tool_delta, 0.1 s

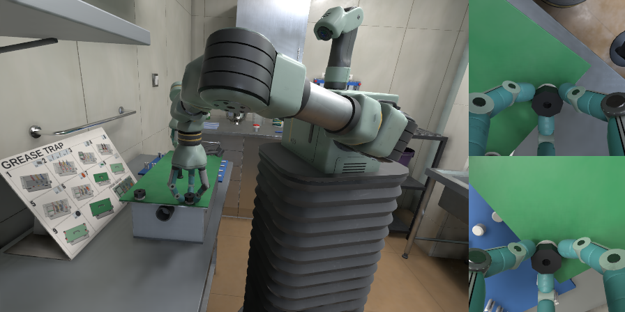R -220 317 1007, 0 100 0, -93 0 -38, 28, tips 0 -21 146, 18 11 146, -20 10 146. L -103 317 579, 0 100 0, 89 0 -45, 27, tips 0 22 147, 19 -11 147, -18 -11 147. Base. Camera 492, 2 32 95, 100 -7 0

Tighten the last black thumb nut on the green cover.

R499500500499500450505t500497500i502502500m498502500 L501500500500500450505t500503500i502498500m497499500 B500500500
